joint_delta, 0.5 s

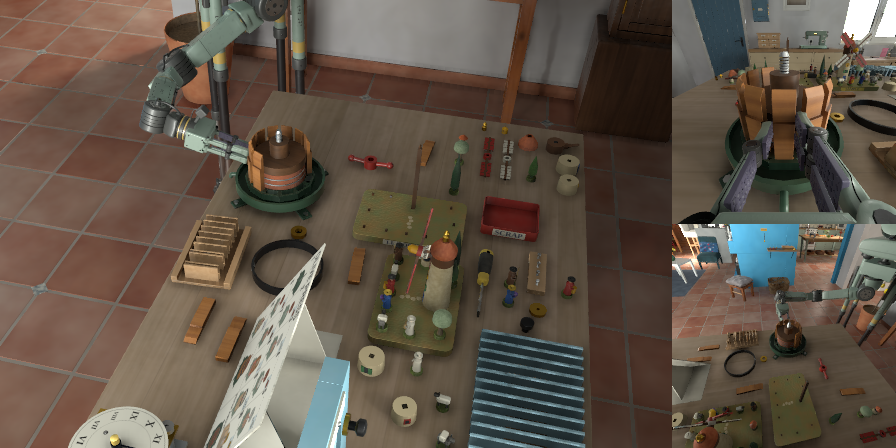R joints 71 68 -64 68 -50 76 -71, 827 -211 111, 50 83 -25, 86 -51 -1, 27. Torso joints 611. Base. Camera 2390 -493 1251, -71 24 -66, 31 95 2

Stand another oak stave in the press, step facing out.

R500501499502499499502515 B500500500
